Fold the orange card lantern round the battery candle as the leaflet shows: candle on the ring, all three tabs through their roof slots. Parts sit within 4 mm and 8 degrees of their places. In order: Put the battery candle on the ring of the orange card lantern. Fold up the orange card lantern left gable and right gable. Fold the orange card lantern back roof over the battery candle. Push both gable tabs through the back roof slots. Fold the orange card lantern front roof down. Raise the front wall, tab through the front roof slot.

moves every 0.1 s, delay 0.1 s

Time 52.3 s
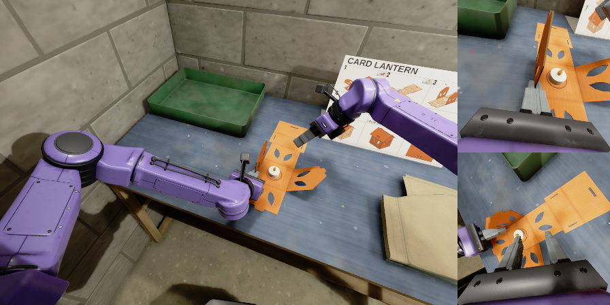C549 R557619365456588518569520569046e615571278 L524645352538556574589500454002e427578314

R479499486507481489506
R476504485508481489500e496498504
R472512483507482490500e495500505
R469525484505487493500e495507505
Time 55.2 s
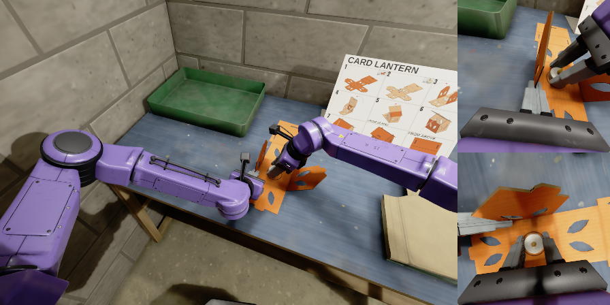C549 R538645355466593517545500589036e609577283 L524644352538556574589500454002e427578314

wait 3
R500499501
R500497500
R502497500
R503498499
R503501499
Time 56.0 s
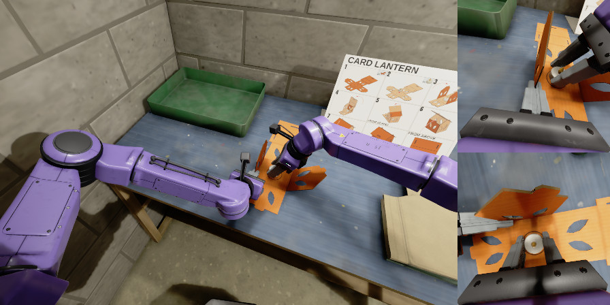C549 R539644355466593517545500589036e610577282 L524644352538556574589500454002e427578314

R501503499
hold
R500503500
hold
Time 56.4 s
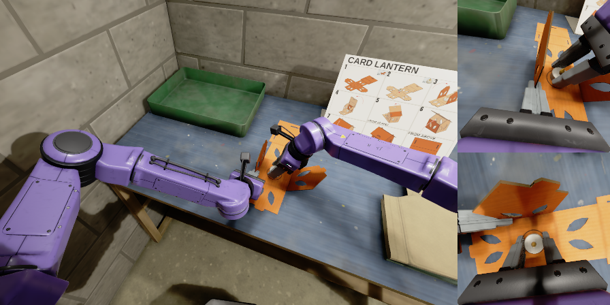C549 R539644355466593517545500589036e610577282 L524644352538556574589500454002e427578314

R500501500500500500520
hold
hold
hold
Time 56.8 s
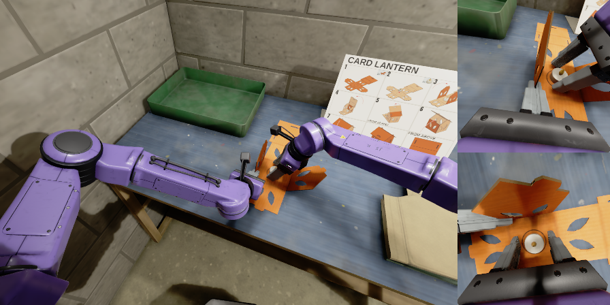C549 R539645355466593517545500589056e610577282 L524644352538556574589500454002e427578314

R500501501
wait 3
R501483500
R504465500
R512450505
R522448511499500500496
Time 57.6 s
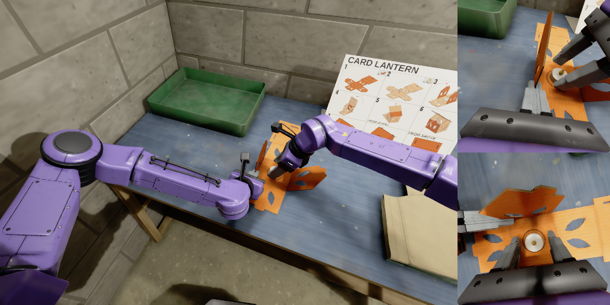C549 R540640355466593517545500589056e611575281 L524644352538556573589500454002e427578314

R533454521499502500500
R541464526498504502484
R539478526496509505500
R533489523494514508473
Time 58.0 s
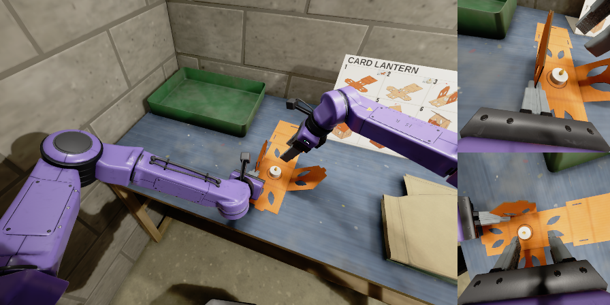C549 R549624360466593517547501588056e612568280 L524644352538556573589500454002e427578314

R525498518493517510500
R519503514493519511496
R516505512493519511500
R515505512492520511497
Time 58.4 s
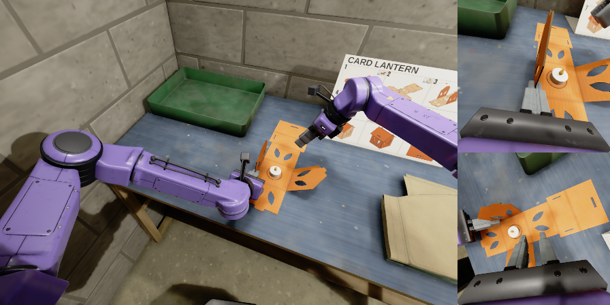C549 R559621367459590517561513578025e613570280 L524644352538556574589500454002e427578314

R515505512492519511500
R515506512492519511497
R515506512493519511500
R515505512493520511497
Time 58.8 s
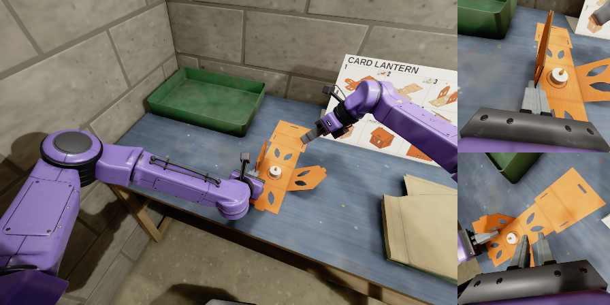C549 R565623371452586519575529560019e613573279 L524644352538556574589500454002e427578314

R515505512492520511500
R515505512492519511497
R515506513492519511500
R515505513493519511497
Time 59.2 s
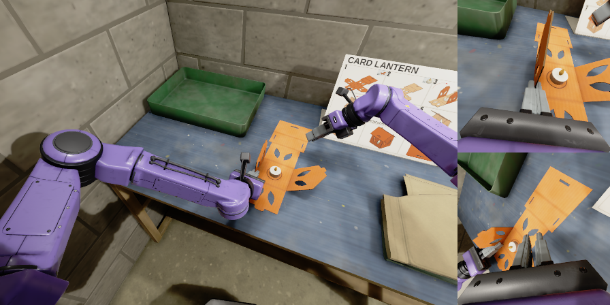C549 R570625375446581523581544538013e613576279 L524644352538556574589500454002e427578314

R516506513493520511500
R516505513493519510500
R516506513492519510500
R515506513492519511497
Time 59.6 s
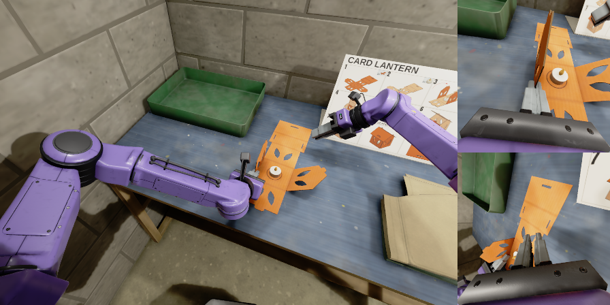C549 R575627379441575530581557514010e613579279 L524644352538556574589500454002e427578314

R515509513492520511500
R514512513493520511495
R511517513493520511500
R509523512493519511500
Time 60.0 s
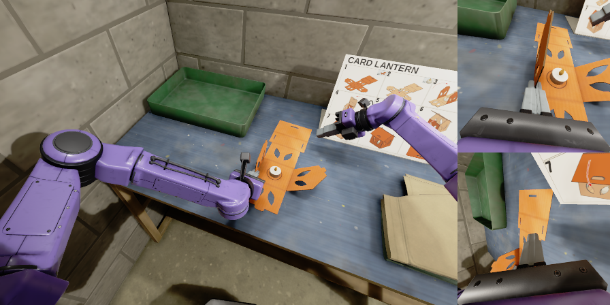C549 R580629383439571536573568490000e612582280 L524644352538556574589500454002e427578314

R506527512493519511500
R505529512493518510500
R504526510494516509500
R503521508495513507500
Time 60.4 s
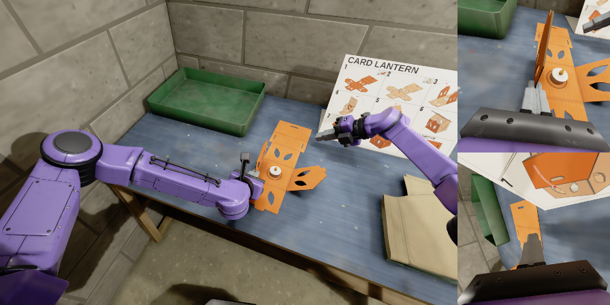C549 R583638387439566544559575469000e610587281 L524644352538556574589500454002e427578314

R502513505
R501507503
hold
hold
